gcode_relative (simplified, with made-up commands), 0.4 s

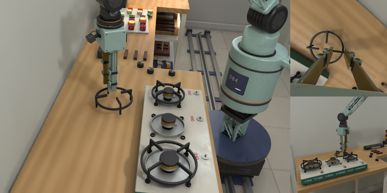R 867 -114 84, 0 0 -100, -24 -97 0, 45. Base. Camera 1414 718 743, -54 -61 -59, -78 62 7

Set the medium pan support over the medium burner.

G91 G1 X-3.5 Y25.9 Z73.6 A0.1 B0.2 C3.6 S36.5
